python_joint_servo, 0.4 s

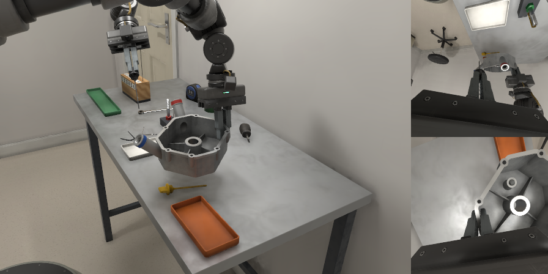R joints 108 16 -137 74 -68 23 58, 608 -312 115, -6 -24 -97, -100 8 4, 7. L joints 95 21 -91 104 -43 19 69, 470 -62 239, -17 -72 -68, 93 -35 13, 4. Torso joints 716. Camera 181 -959 499, 45 77 -45, 87 -50 1
right.servo_j([1.883, 0.272, -2.392, 1.292, -1.191, 0.399, 1.017])
right.gripper.move(0.007)
left.servo_j([1.657, 0.371, -1.584, 1.813, -0.758, 0.323, 1.197])
left.gripper.move(0.004)
torso.move(0.716)

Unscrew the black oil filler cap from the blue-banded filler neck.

right.servo_j([1.862, 0.274, -2.339, 1.253, -1.199, 0.313, 0.708])
right.gripper.move(0.000)
left.servo_j([1.629, 0.341, -1.621, 1.735, -0.694, 0.408, 0.925])
left.gripper.move(0.000)
torso.move(0.717)
